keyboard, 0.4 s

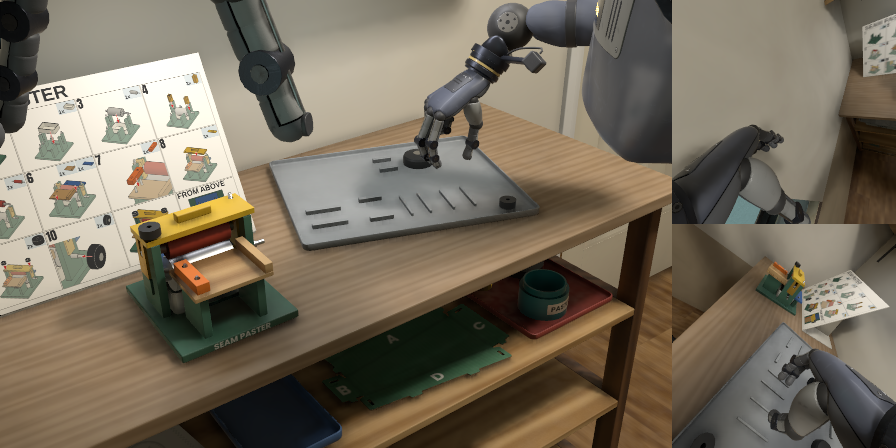R 169 525 1169, 0 100 0, -94 0 -34, 43, tips 15 18 124, 23 76 125, 6 76 125, -10 41 66, -22 39 59. L -81 105 286, 0 100 0, 99 0 -12, 96, tips 15 12 123, 21 -106 124, 4 -106 125, -13 -107 122, -28 -104 102. Base. Camera 619, -2 48 88, 100 4 0

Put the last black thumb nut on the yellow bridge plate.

R> d75 f23 s15 q7
